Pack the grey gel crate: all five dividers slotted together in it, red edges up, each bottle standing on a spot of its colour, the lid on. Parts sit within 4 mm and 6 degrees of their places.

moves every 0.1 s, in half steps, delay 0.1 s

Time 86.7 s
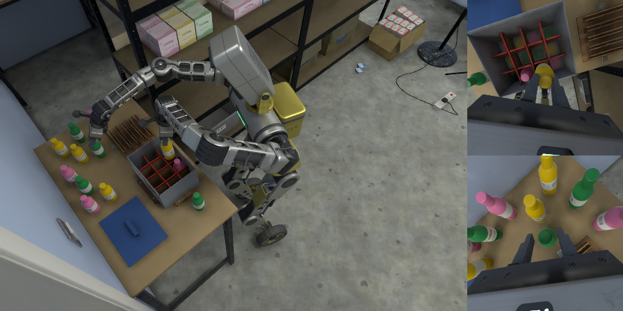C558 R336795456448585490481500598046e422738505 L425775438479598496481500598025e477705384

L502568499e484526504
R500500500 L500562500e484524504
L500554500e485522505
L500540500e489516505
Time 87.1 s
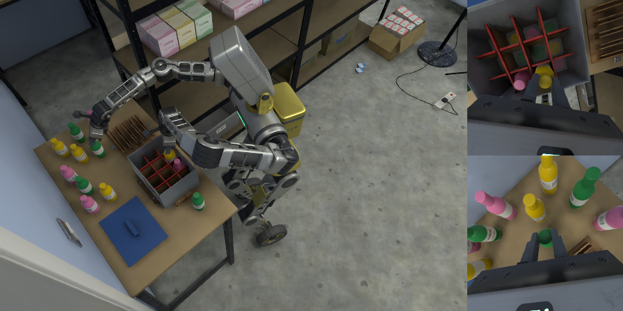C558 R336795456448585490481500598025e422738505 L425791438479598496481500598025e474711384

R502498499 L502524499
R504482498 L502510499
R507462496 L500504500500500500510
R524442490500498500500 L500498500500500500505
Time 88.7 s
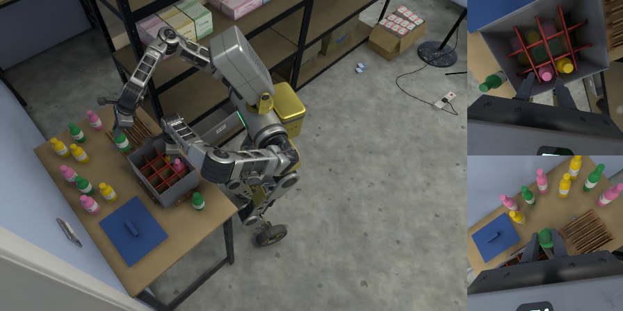C558 R386756437450585481464500593025e432711518 L437779417488599499495500600047e486706363

R594494464500490500500e512474488 L550500412499520485500e552512429
R591496464500490500500e512474483 L552500416500518487500e556510437
R587498468500492500500e510476479 L548498422499516489500e555512444
R568500475 L536500437498512492500e545514455
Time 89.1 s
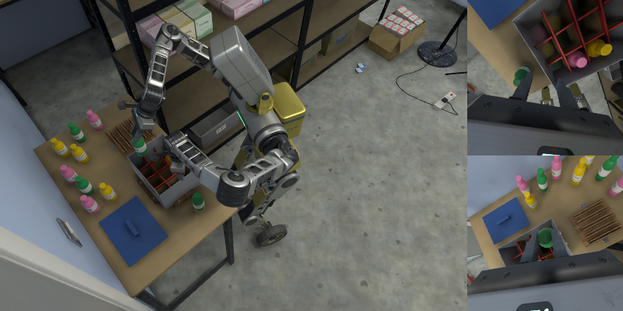C558 R404756431451584478458500591025e435705514 L447779401497600500508500600047e498709348

R547500483499496498500 L525500456500506496500e532510471
R525500492 L512500479
L504500494499500498500
hold
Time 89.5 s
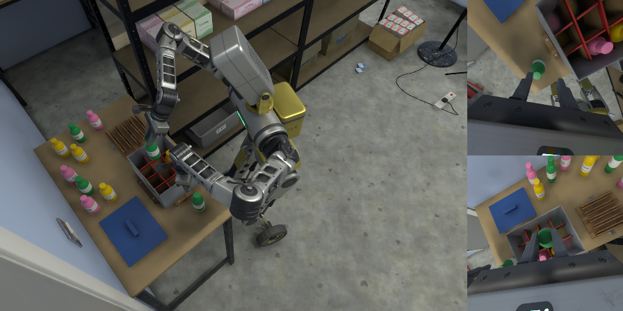C558 R413756428452585477457500590025e435703512 L451779393500600500512500599047e503711344

hold
hold
hold
hold
R500520500
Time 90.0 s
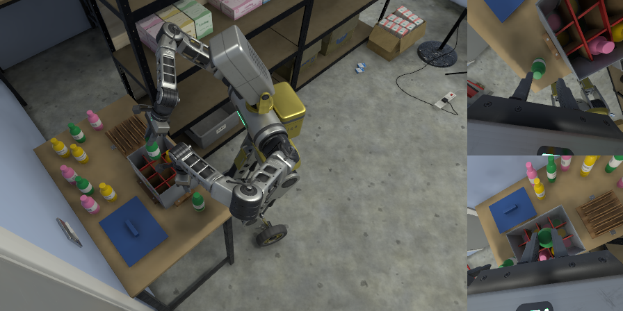C558 R413756428452585477456500590025e435704512 L451779393500600500512500599047e503711344

R501544502
R501564502
R500574500
R500574500
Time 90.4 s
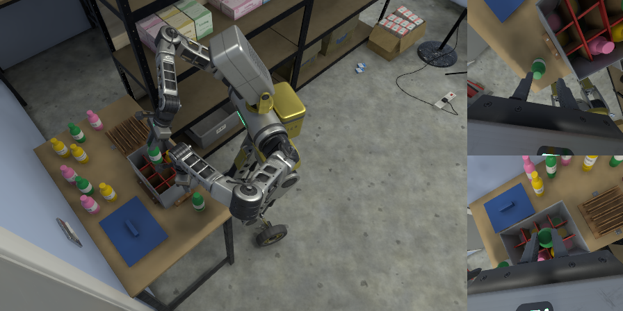C558 R413771428452585477456500590025e432708511 L451779393500600500512500599047e503711344

R502570499e488522484
R503568501
R501568502
R500562500
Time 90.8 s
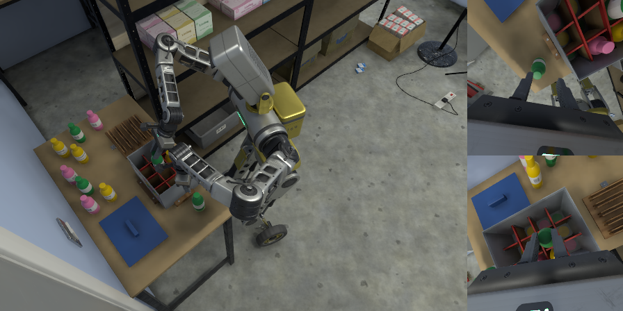C558 R413786428452585477457500590025e429714508 L451779393500600500512500599047e503711344

R500554500
R500540500
R501526502
hold
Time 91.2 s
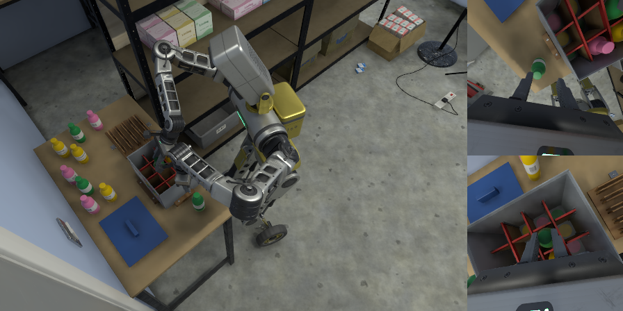C558 R413794428452585477457500590025e427719506 L451779393500600500512500599047e503711344

hold
hold
hold
R500498500500500500510
R500498500500500500505
